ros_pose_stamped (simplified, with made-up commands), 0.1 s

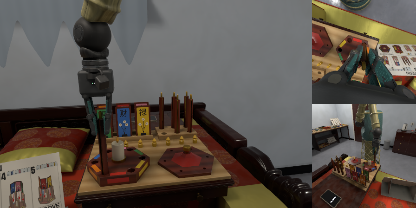R 667 47 412, 0 0 -100, 40 91 0, 19. Base. Camera 166 191 599, 82 -52 -25, -54 -84 -1
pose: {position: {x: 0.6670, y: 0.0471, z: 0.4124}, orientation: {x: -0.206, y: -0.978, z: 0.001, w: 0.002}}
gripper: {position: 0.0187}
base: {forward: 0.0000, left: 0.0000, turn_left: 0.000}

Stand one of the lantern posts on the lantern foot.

pose: {position: {x: 0.6671, y: 0.0470, z: 0.4032}, orientation: {x: -0.206, y: -0.978, z: 0.000, w: 0.001}}
gripper: {position: 0.0103}
base: {forward: 0.0002, left: 0.0000, turn_left: 0.000}
